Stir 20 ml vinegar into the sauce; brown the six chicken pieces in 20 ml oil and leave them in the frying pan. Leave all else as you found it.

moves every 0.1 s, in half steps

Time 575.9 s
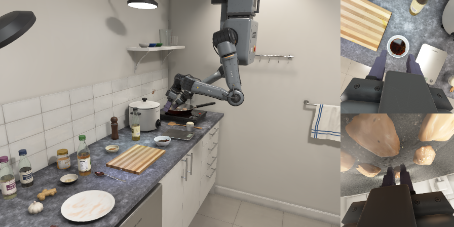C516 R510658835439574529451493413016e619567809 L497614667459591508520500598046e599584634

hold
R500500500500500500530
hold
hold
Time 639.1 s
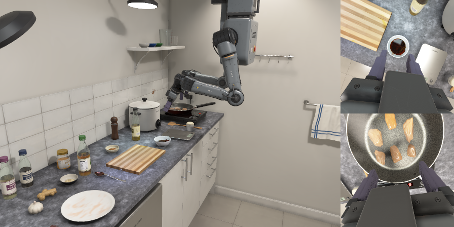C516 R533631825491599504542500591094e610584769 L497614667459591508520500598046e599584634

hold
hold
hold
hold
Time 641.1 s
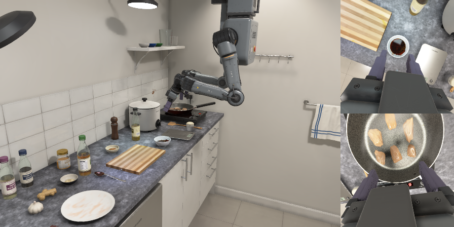C516 R533631825491599504542500591094e610584769 L497614667459591508520500598046e599584634

hold
hold
hold
hold
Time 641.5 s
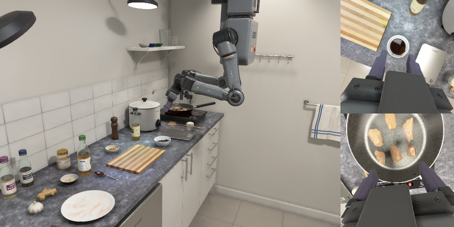C516 R533631825491599504542500591094e610584769 L497614667459591508520500598046e599584634

hold
hold
hold
hold
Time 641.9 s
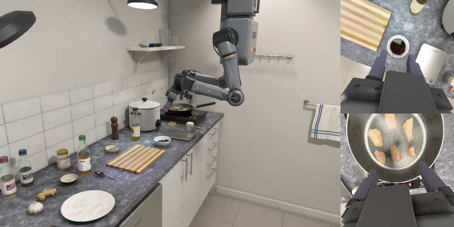C516 R533631825491599504542500591094e610584769 L497614667459591508520500598046e599584634

hold
hold
hold
hold
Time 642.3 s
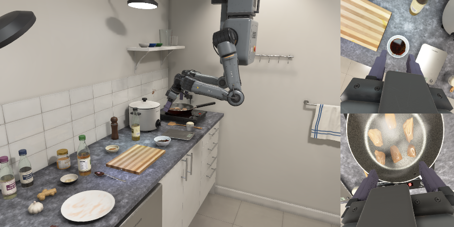C516 R533631825491599504542500591094e610584769 L497614667459591508520500598046e599584634

hold
hold
hold
hold
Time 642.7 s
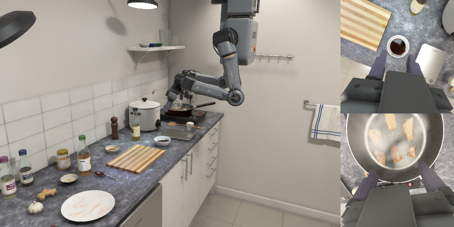C516 R533631825491599504542500591094e610584769 L497614667459591508520500598046e599584634

hold
hold
hold
hold
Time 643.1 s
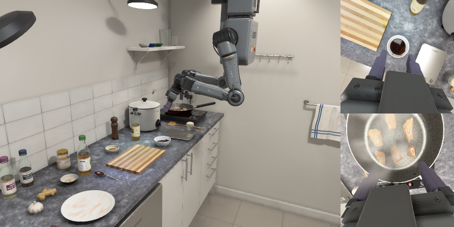C516 R533631825491599504542500591094e610584769 L497614667459591508520500598046e599584634

hold
hold
hold
hold
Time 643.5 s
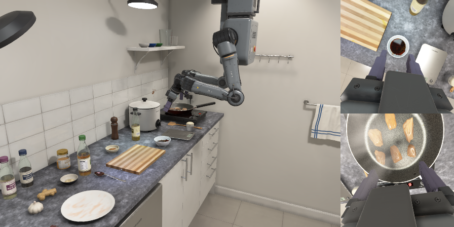C516 R533631825491599504542500591094e610584769 L497614667459591508520500598046e599584634

hold
hold
hold
hold
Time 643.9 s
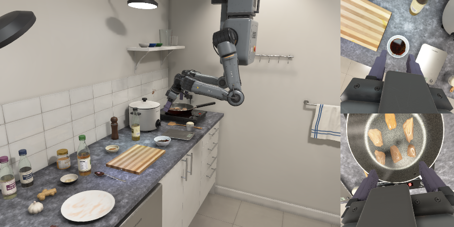C516 R533631825491599504542500591094e610584769 L497614667459591508520500598046e599584634

hold
hold
hold
hold
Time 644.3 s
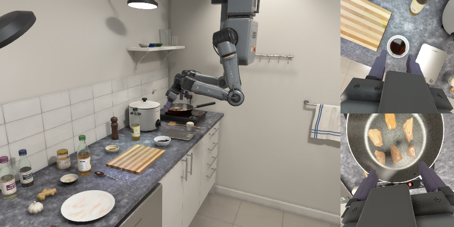C516 R533631825491599504542500591094e610584769 L497614667459591508520500598046e599584634

hold
hold
hold
hold
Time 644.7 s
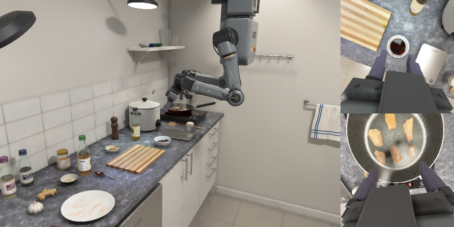C516 R533631825491599504542500591094e610584769 L497614667459591508520500598046e599584634

hold
hold
hold
hold
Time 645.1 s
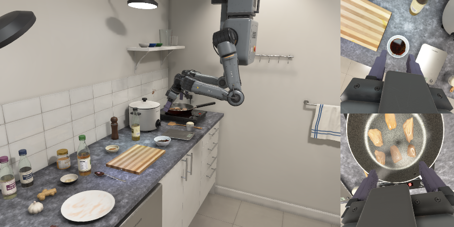C516 R533631825491599504542500591094e610584769 L497614667459591508520500598046e599584634

hold
hold
hold
hold
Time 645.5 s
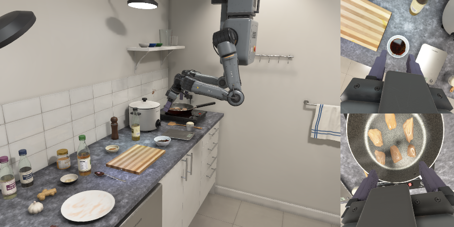C516 R533631825491599504542500591094e610584769 L497614667459591508520500598046e599584634

hold
hold
hold
hold
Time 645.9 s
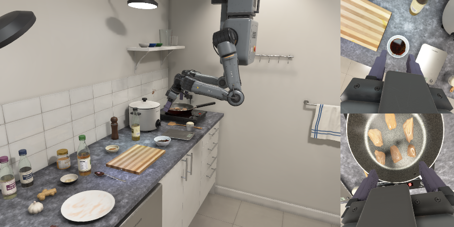C516 R533631825491599504542500591094e610584769 L497614667459591508520500598046e599584634

hold
hold
hold
hold
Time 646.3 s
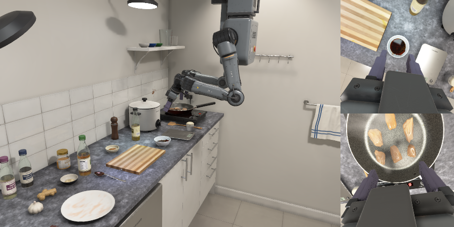C516 R533631825491599504542500591094e610584769 L497614667459591508520500598046e599584634

hold
hold
hold
hold
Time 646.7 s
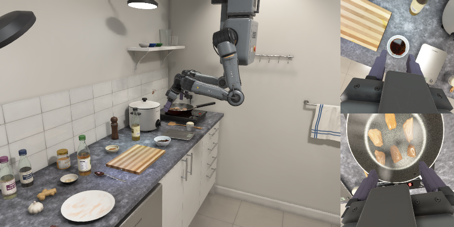C516 R533631825491599504542500591094e610584769 L497614667459591508520500598046e599584634

hold
hold
hold
hold
